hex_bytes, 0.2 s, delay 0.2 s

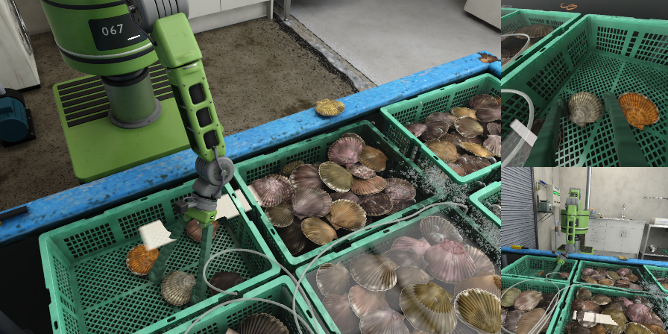R -193 942 468, -32 74 -59, -88 0 47, 106. Camera 1222, 0 73 68, 100 0 0

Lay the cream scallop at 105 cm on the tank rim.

80080080080080080064F
